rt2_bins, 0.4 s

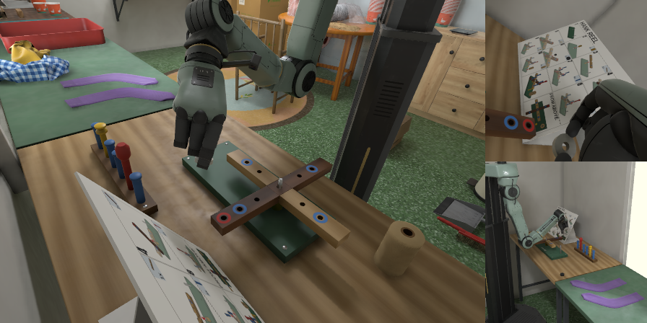R 206 513 154, 7 24 -97, -41 89 20, 14, tips 22 33 129, 23 77 130, 8 55 76, -14 51 67. Base. Camera 23 869 448, 23 -77 -59, -94 -32 5

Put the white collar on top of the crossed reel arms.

0 63 96 109 90 139 126 255 128 128 128 128 128 128 128 128 128 128 128 128 128 128 128
